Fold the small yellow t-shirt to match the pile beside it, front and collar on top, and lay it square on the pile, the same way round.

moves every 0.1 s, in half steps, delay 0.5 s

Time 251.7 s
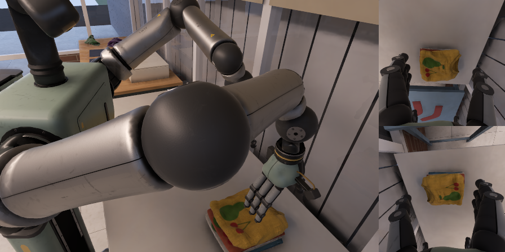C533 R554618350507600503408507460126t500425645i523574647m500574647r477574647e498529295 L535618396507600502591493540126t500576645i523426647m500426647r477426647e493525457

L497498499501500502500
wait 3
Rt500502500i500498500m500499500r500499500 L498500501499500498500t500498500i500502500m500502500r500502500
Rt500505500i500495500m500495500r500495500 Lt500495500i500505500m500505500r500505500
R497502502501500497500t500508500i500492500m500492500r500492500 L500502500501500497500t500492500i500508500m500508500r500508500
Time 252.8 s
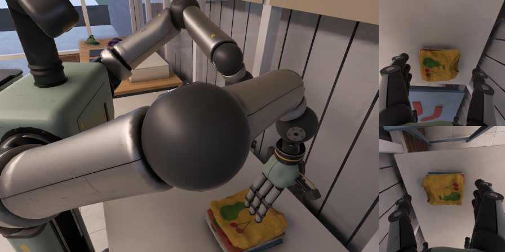C533 R554618350507600503408507460126t500427645i523571647m500572647r477571647e498529295 L535618396507600502591493540126t500573646i523429647m500429647r477429647e493525457

R501508509505500492500t500506500i500489500m500489500r500489500 L507508496502500492500t500494500i500511500m500511500r500511500
R501510509505500492500t500506500i500489500m500489500r500489500 L507510496503500489500t500493499i500511500m500511500r500511500e503498486
R501512509506500491500t500508500i500489500m500489500r500489500 L506512494503500489500t500493499i500512500m500511500r500511500
R501512509506500491500t500508500i500489500m500489500r500489500 L507512493503500489500t500492499i500512500m500511500r500511500
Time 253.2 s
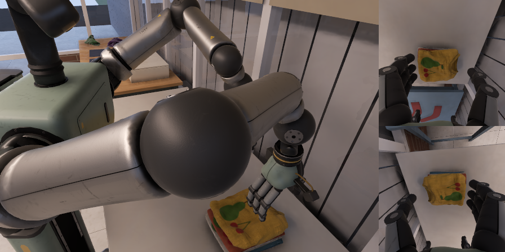C533 R555619350510599505409511461102t500439645i523559646m500558647r477558647e498530293 L536619395510599503591489540103t500562645i523441646m500441646r477441647e494525456

R501512509506500491500t500509500i500488500m500489500r500488500 L509512495503500489500t500491500i500512500m500512500r500512500
R502514511505500490500t500510500i500488500m500488500r500488500 L510512496503500489500t500490500i500511500m500512500r500512500
R502514511507500489500t500510500i500488500m500488500r500488500 L508514498503500489500t500490500i500511500m500512500r500512500
R501512509506500491500t500510500i500488500m500488500r500488500 L507514496503500489500t500490500i500512500m500512500r500512500
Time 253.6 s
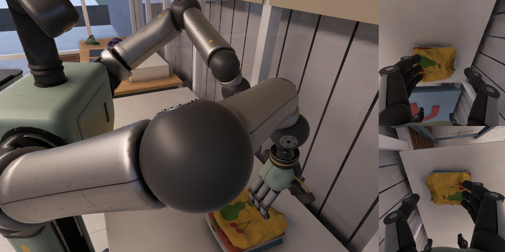C533 R556621353516598509410518461083t500445645i523546647m500545647r477545647e498532290 L538621394517598505590482540082t500554645i523455647m500455647r477455647e494525454

R501512509506502491500t500510500i500488500m500488500r500488500 L506512494503500489500t500490500i500512500m500512500r500512500
R501512509506502491500t500510500i500488500m500488500r500489500 L506512494503500489500t500489500i500512500m500512500r500512500
R501512509506500491500t500511500i500493500m500494500r500494500 L507514496503500489500t500488500i500507500m500507500r500505500
R501514509506500491500t500512500i500495500m500494500r500494500 L507514496503500489500t500488500i500505500m500505500r500505500
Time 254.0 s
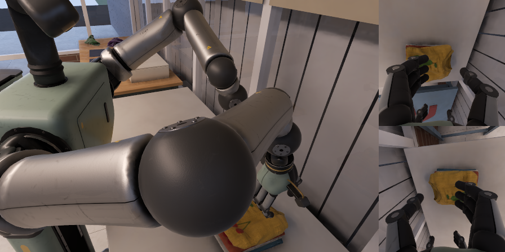C533 R557625355523596513411526462059t500455645i523532647m500532647r477531647e498535286 L540625393525597507588474539058t500545645i523468647m500468647r477469647e496526451

R501514509505500490500t500513500i500496500 L507514496501498490500t500488500i500504500m500504500r500504500
R501514509504500491500t500513500 L506514499502498492500t500488500
R501514509505502492500t500503499m500497499r500498499 L503514498504500491500t500498499
R500514507505502492500t500506498i500496499m500496499r500496499 L505514497504500491500t500495498i500504499m500504499r500504499
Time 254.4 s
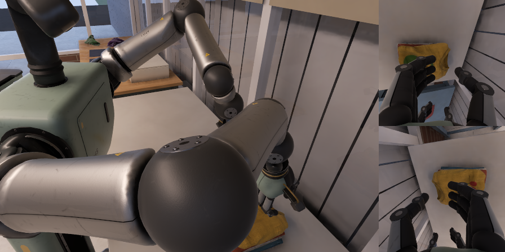C533 R557628357529594518413533464035t500466645i523518647m500519647r477519647e498538284 L543628392533594509586467539033t500533645i523482647m500482647r477481647e497527448

R500514507505500492500t500504500i500499500m500499500r500499500 L505514497502500492500t500497500i500501500m500501500r500501500
R500514507505500492500t500503500i500499500m500499500 L505514497502500492500m500499500
R500514507505500492500t500507498i500497499m500497499r500497499 L503516498504500491500t500497501i500499500r500499500
R500514507504500491500t500502500i500501500m500501500r500501500 L504516500504500491500t500498500i500501500m500501500r500501500
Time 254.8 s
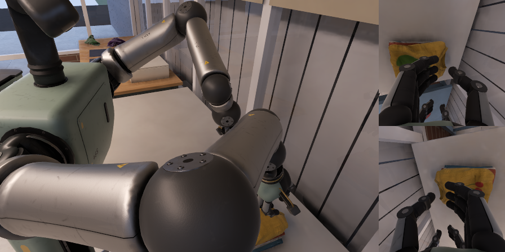C533 R558631359535591521415540466018t500479645i523515647m500515647r477515647e499541282 L544631391539591511583460539018t500521645i523485647m500485647r477485647e499528445

R500516507502500492500 L503514498502500492500t500493497i500504498m500504498r500504498
R500516507503500493500 L503514498502498492500t500498500i500499500m500499500r500499500
R500514507505500492500 L503514498502498492500t500500501m500498501
R499514506505502492500 L503514498502500492500e504508476
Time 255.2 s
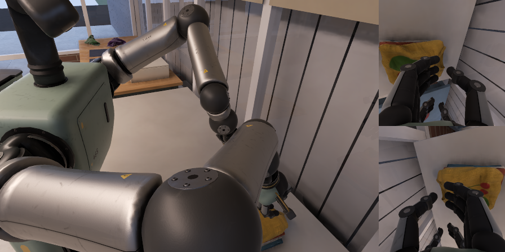C533 R559634360540588524417546468012t500483644i523513646m500513646r477513646e499544280 L546635390545589512580454538015t500518645i523486647m500486647r477486647e500530441

R500516504503502493500 L504516500503500493500
R501514506503500493500 L503516498503500493500
R500516507503500493500 L502516499502500492500
R500516507503500493500e505510504 L503516501502500492500
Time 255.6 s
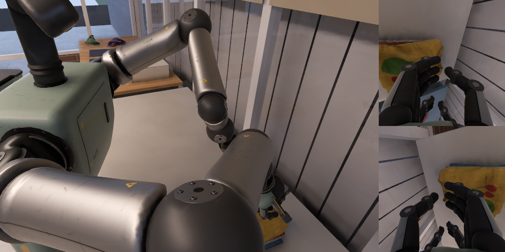C533 R559638362545585527420552469013t500484645i523514646m500514646r477514646e500547279 L548638389550585514577449538011t500515644i523487646m500486646r477487646e502533438

R499516506503500493500 L504514500503500493500
R499514506503500493500 L502516499503498493500
R499516506503502493500 L502516499503498493500
R499516506503502493500 L502516499501500494500
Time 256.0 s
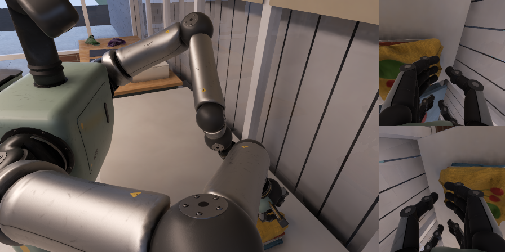C533 R560642363549582528422556471013t500484645i523514646m500514646r477514646e501550279 L549642389554582516574444537013t500517645i523486646m500485647r477486646e503535433

R499514506503500493500 L502514499501500494500
R499514506 L500514500501500494500
R498512504502500496500 L500512500501500494500
R499510503502500496500 L501510502502500496500
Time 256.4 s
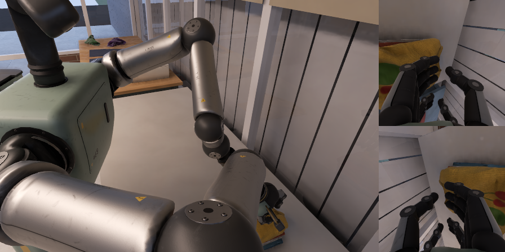C533 R561646364553579530425560473013t500484645i523514646m500514646r477514646e501553279 L550646388558579518571440536013t500517645i523486646m500485647r477486646e504538429

R499508503502500496500 L501508502502500496500
R499506503 L498506501
R497504502 L498504501
R498502504499500498500 L498502501499500498500
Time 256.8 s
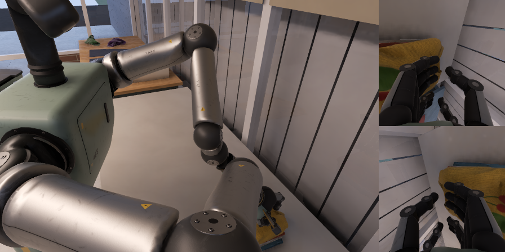C533 R561649365556577531427563475013t500484645i523514646m500514646r477514646e502556278 L551649388561577519569437535013t500517645i523486646m500485647r477486646e505541426

hold
L497500502
hold
hold
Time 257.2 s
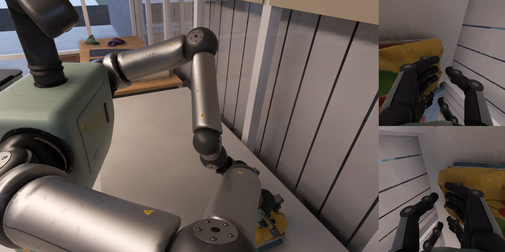C533 R561651365557576532428565475013t500484645i523514646m500514646r477514646e502558278 L551651388562576520568435535013t500517645i523486646m500485647r477486646e505542424

hold
hold
hold
R499498503
hold
